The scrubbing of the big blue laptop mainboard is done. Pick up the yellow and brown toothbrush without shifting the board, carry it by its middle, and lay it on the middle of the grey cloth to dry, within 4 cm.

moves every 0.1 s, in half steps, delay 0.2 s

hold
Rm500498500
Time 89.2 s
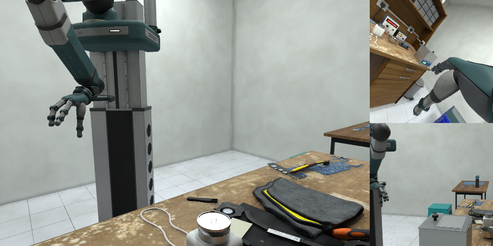C508 R413527427497588453484453413096t515488623i521606624m504606625e407431416

Ri498500500m500481499
Ri496500500m500456485
Ri495500500m501444462
Ri496500500m502457456
Rm502480467
hold
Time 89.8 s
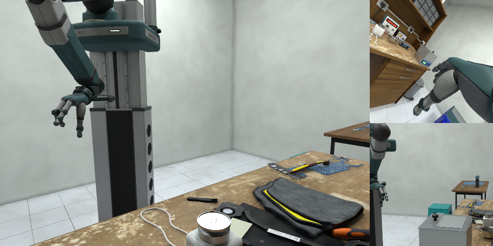C508 R413527427497588453484453413077t515488623i517605624m505554601e407431416

Rm501498493
Rt500501501i500498501m500500495
R513498497500496498500t500511501i500483501
R537496490501488494500t500512501i500484501
R563492483504480491500t500513501i500487500
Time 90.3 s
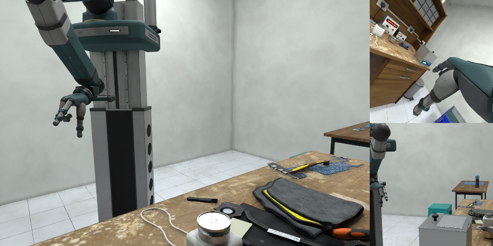C508 R413527427497588453484453413071t515488623i516604624m506543575e407431416

R582488479506474489500t500509501i500489500
R595486475509472488500i500487500
R603484477509470486500t500503498i500487500
R607484478509472486500t500507499i500488500
R609484480511472488500t500510500i500489500
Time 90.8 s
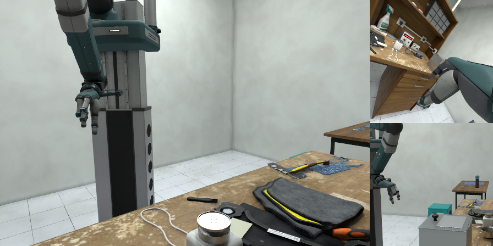C508 R433524422514590458499458409043t515504625i516579625m506544574e426423414

R610482481511474488500t500511500i500495500
R610480485511476488500t500511500i500496500
R609482487513478488500t500510500
R611482489512480490500t500511500
R610482491512482492500t500504499i500494499
